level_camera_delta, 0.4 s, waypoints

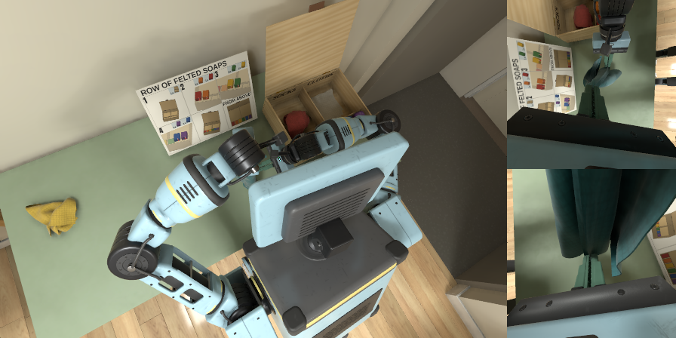R 120 906 293, -63 77 -11, -41 -21 89, 2. L 56 663 261, 15 91 38, 17 35 -92, 2. Base. Camera 1868, 10 95 30, 99 -10 0

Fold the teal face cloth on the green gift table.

R515477499511502468501 L452522460488494500501 B500500500
